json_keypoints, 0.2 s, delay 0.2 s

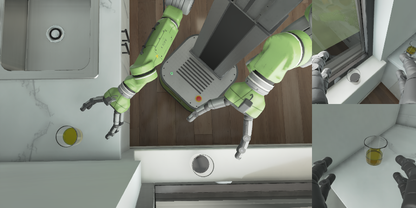R 632 -100 112, 91 -5 -42, -6 -100 -1, 118, tips 19 -67 147, 18 67 147, -18 67 147, -18 -67 147. L 414 193 371, 84 13 -52, 9 -99 -10, 126, tips 18 74 147, 18 -74 147, -18 -74 147, -18 74 147. Camera 527 82 1016, -9 -8 -99, -70 72 1
{"right": {"points": [523.6, -94.2, 162.2, 636.3, -31.0, 112.4, 628.5, -168.9, 111.2], "thumb": [18.6, -67.1, 146.7], "index": [18.4, 67.1, 146.9], "middle": [-18.4, 67.0, 146.9], "ring": [-18.4, -67.0, 146.7]}, "left": {"points": [312.6, 177.4, 433.2, 420.1, 120.2, 363.2, 407.5, 265.0, 378.1], "thumb": [18.4, 74.0, 146.6], "index": [18.4, -74.1, 146.5], "middle": [-18.4, -74.1, 146.5], "ring": [-18.4, 74.1, 146.5]}}

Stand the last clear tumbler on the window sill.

{"right": {"points": [553.7, -123.0, 163.3, 671.0, -68.6, 113.6, 652.7, -205.7, 112.8], "thumb": [18.6, -67.7, 146.4], "index": [18.4, 67.3, 146.9], "middle": [-18.4, 67.3, 146.8], "ring": [-18.4, -67.4, 146.6]}, "left": {"points": [313.1, 177.3, 433.0, 420.6, 120.2, 363.0, 408.1, 264.9, 377.9]}}
